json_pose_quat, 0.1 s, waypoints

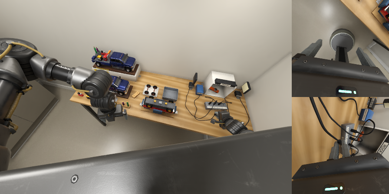R 362 -570 66, 67 -22 -71, 74 11 67, 11. L 365 127 226, 0 0 -100, 0 -100 0, 110. Base. Camera 119 -10 811, 53 -8 -85, -14 -99 0
{"right": {"position": [0.362, -0.570, 0.066], "rotation": [0.344, 0.645, 0.661, 0.169], "gripper": 0.011}, "left": {"position": [0.365, 0.127, 0.226], "rotation": [0.000, -1.000, 0.000, 0.000], "gripper": 0.110}, "base": [0.000, 0.000, 0.000]}

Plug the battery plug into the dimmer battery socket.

{"right": {"position": [0.366, -0.589, 0.073], "rotation": [0.309, 0.732, 0.566, 0.219], "gripper": 0.000}, "left": {"position": [0.366, 0.127, 0.226]}}
